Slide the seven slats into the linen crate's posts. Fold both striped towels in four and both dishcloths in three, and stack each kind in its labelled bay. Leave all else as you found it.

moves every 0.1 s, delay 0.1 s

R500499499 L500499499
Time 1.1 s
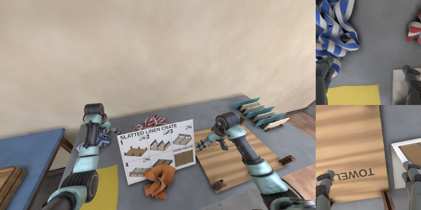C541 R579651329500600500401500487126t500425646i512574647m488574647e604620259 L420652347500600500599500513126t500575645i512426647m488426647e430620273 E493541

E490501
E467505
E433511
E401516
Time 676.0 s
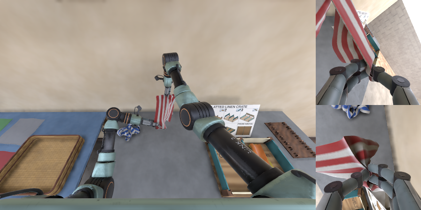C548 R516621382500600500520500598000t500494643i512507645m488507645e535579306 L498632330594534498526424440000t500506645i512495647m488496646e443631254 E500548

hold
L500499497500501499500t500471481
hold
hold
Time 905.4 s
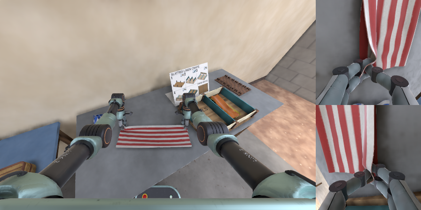C548 R551677352500591460500540591000t500498644i512504648m488501646e556601299 L435677351500591459500459409000t500501643i512499646m488499646e438603297 E500548

hold
hold
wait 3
Rt500523485i500477486m500482489 L500499501t500481488i500517489m500518489
R500499500502500500500t500503495i500496494m500501496 L500499502502500500500t500499497i500499496m500500496
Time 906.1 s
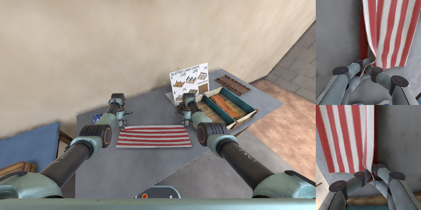C548 R551677352500591460500540591000t500498644i512504648m488501646e556601299 L435677351500591459500459409000t500501643i512499646m488499646e438603297 E500548

R500499501504500500500t500481500i500518498m500518500 L500499502504500500500t500521502i500482500m500482500
R500498500504500500500t500474502i500520499m500524501 L500499499504500500500t500525503i500476500m500476500
R500498499504500499500t500468503i500526500m500530502 L500498500504500500500t500530505i500470502m500474502
R500499501505500500500t500482501i500515500m500519500 L500498501505500500500t500520502i500481501m500481501
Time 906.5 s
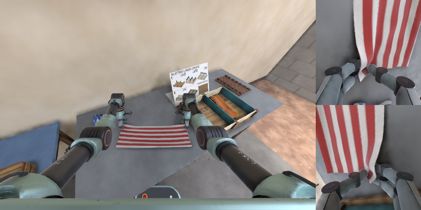C548 R551677352500593463500537593014t500484644i512516646m488513646e555605296 L435677352500593463500463407011t500515644i512486646m488486646e438605295 E500548

R500499502506500500500t500493500i500507500m500509500 L500498503506500500500t500509500i500492500m500491500
R500498503507499500500t500501500m500502500 L500499503507500500500t500502500
R500499503507499500500 L500499503507500500500
R500499504507500500500t500501500m500499500 L500499504507500500500
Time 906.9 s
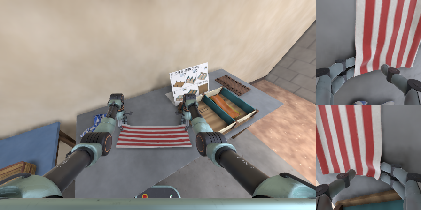C548 R551677354500596471500529596047t500467645i512531647m488531646e555610292 L435677353500596471500471404046t500532645i512469646m488470646e437610291 E500548

R500499504507500500500 L500499505507500500500
R500499505507500500500 L500499504507500500500
R500500504507500500500 L500499504508500500500
R500499504507500500500 L500499504508500500500
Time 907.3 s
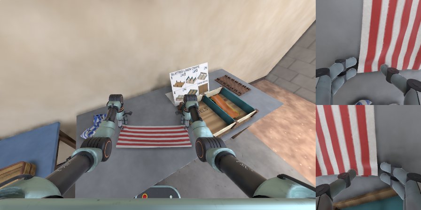C548 R551677356500598481500519598045t500469645i512531647m488530646e555613288 L435677356500598481500481402045t500531645i512470646m488469646e437614287 E500548

R500497504507500500500 L500497504507500500500
R500493504508500500500 L500494503507500500500
R500487502509500500500 L500487502508500500500
R500481500509500500500 L500481500509500500500
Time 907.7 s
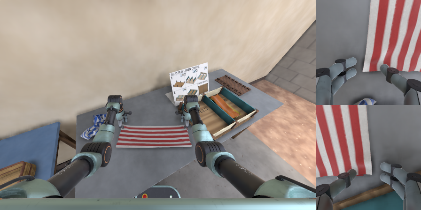C548 R551676358500600492500508600045t500468645i512531647m488530646e554617284 L435676358500600492500492400045t500531645i512470646m488469646e437617283 E500548

R500475498508500500500 L500475498509500500500
R500474496507500500500 L500473496507500500500
R500474495507500500500 L501474496506500500500
R500476495507500500500 L501476495507500500500
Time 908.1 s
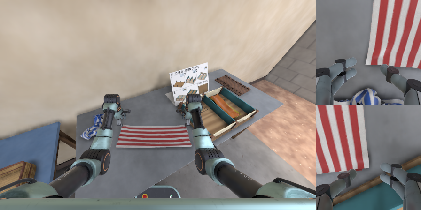C548 R551666359500600504500496600045t500468645i512531647m488530646e553621278 L435666358500600504500504400045t500531645i512470646m488469646e436621277 E500548

R500482495505500500500 L500482495505500500500
R500488496503500500500 L500488496503500500500
R500494498 L500494498
hold
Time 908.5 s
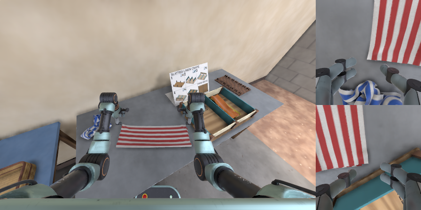C548 R551658357500599512500488599045t500468645i512531647m488530646e552623274 L435658357500599512500512401045t500531645i512470646m488469646e436623274 E500548

hold
hold
R498499495501500501500 L503499495501500500500
R497499491 L505499491
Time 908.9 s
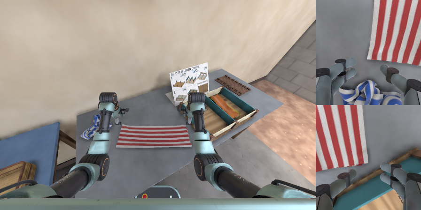C548 R551658357500599512500488599045t500468645i512531647m488530646e552623274 L435658356500599512500512401045t500531645i512470646m488469646e435623274 E500548

R495501485502499503500 L509501486502500499500
R494502481503499504500 L511501482503500499500
R493504476504499505500 L513504478504501498500
R492506475504499506500 L514506476504501498500
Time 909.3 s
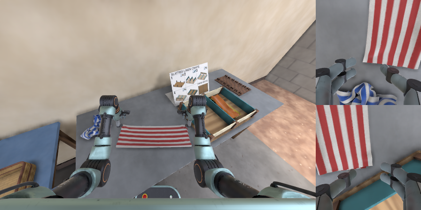C548 R549658352496599515499485599045t500468645i512531647m488530646e552626268 L438658351501599515500515401045t500531645i512470646m488469646e438627268 E500548

R492509475504499507500 L514509476504500498500
R493510477504499507500 L513510477504500498500
R493512479504498507500 L511511479504501498500
R494512481504498507500 L510512481504501498500
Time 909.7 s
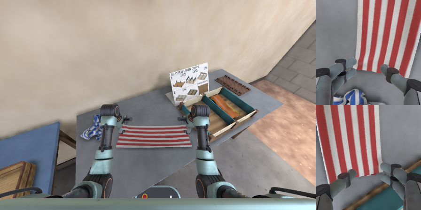C548 R546661343488597520500480598045t500468645i512531647m488530646e553631255 L443661343504598520500520402045t500531645i512470646m488469646e442631255 E500548

R495513483504499507500 L508513483505500498500
R495515485504499506500 L508515484505500499500
R495518487503499504500 L507517485
R496520488 L505520486
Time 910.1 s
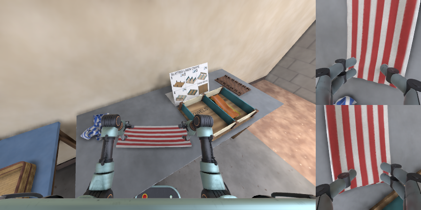C548 R543667335477594526500473596045t500468645i512531647m488530646e555633244 L447667336506596527500527404045t500531645i512470646m488469646e445633243 E500548

R498519492 L503519491500500499500
R499518496 L501518495
R499513499 L500513498
R500509499 L500510499
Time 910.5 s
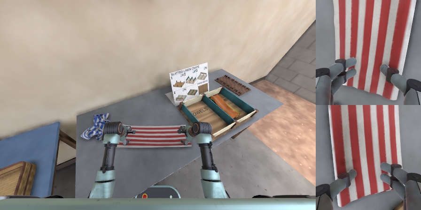C548 R542676332476593527500472596045t500468645i512531647m488530646e555634238 L449675332507596528500528404045t500531645i512470646m488469646e446634238 E500548

R500504499
L500501499
hold
hold
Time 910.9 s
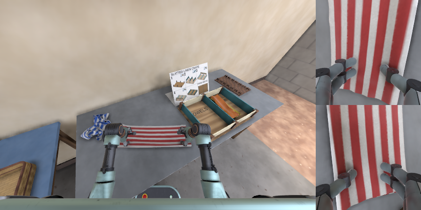C548 R542678332476593527500472596044t500469645i512531647m488530646e555634238 L449678332507596528500528404044t500531645i512470646m488469646e446634237 E500548

hold
R500501498 L500500499
R500501497t500499501 L500500497t500502500
R500500495 L500500494t500502501
R500500493 L500500492
R500500491t500497501 L500500492
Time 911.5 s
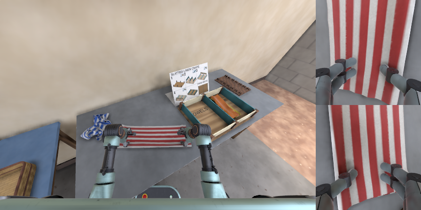C548 R542678331476593527500472596043t500470645i512531647m488530646e555634237 L449678330507596528500528404044t500530645i512470646m488469646e446634236 E500548

R500501492 L500501491
R500501492 L500501491t500503500
R500501492t500496500 L500501492
R500501493 L500501494
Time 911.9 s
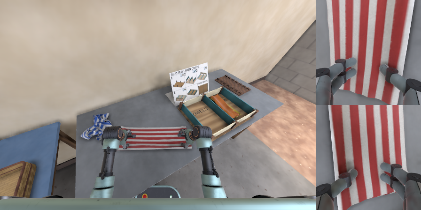C548 R542678328476593527500472596043t500470646i512531647m488530646e555634234 L449678327507596528500528404044t500530645i512470646m488469646e446634232 E500548

R500501495 L500501495t500504501
Rt500496501
hold
Rt500496501
Lt500504501
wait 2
R499499499 L500499499t500504501
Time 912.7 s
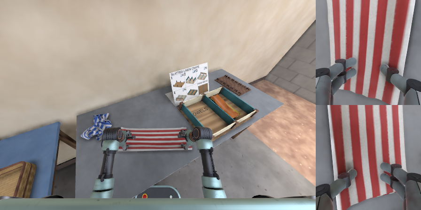C548 R542678327476593527500472596045t500469645i512531647m488530646e555634232 L449678325507596528500528404044t500531645i512470646m488469646e447634231 E500548

R499498499t500496501 L500498499
hold
R500499499
R500500497t500499500 L500499498
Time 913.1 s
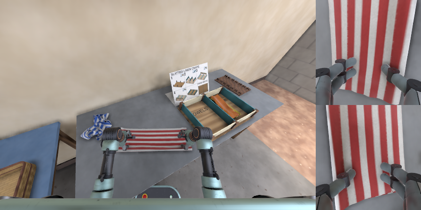C548 R542677326476593527500473596047t500466646i512531647m488530646e555634232 L449678325507596527500528404047t500533646i512470646m488469646e447634230 E500548

R500500495 L500499495t500501500
R500500494t500501500 L500500494t500500499
R500499494 L500500494t500498499
R500499494 L500499494
